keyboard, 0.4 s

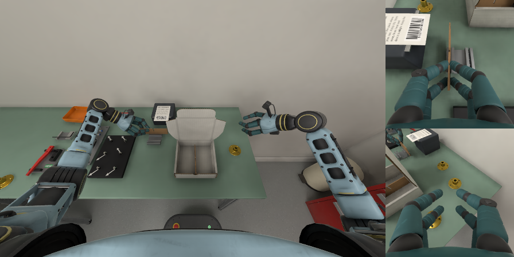R 238 445 373, -59 64 49, 64 0 77, 23, tips 19 -20 131, 19 20 131, -19 20 131, -19 -20 131. L -248 537 404, 71 71 0, 0 0 -100, 0, tips 19 5 130, 19 -7 131, -19 -7 130, -19 6 130. Base. Head 0 52. Camera 1432, 0 79 61, 100 0 0

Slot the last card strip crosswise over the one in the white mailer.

L> a4 r39 s1 thumb 0 0 1
